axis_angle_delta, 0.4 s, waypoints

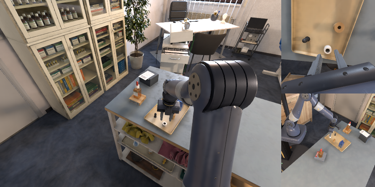R 501 48 70, -1 0 -100, -7 -100 0, 37. Base. Camera 25 159 666, 75 5 -66, 7 -100 0

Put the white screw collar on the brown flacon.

position: -0.1 0.2 -4.5
base: 0.0 0.0 0.0
